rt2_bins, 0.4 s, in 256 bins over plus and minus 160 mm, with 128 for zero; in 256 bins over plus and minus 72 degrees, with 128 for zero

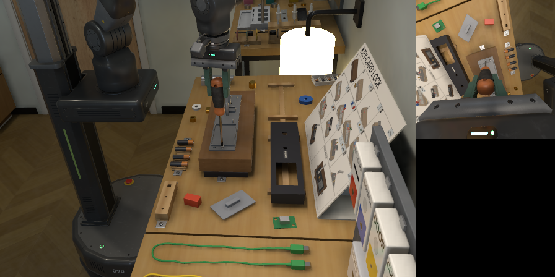R 461 -360 241, 0 0 -100, -98 22 0, 31. Camera 584 -1263 721, -14 81 -56, 99 12 -8

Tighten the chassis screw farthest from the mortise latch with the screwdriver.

0 128 128 128 128 128 40 205
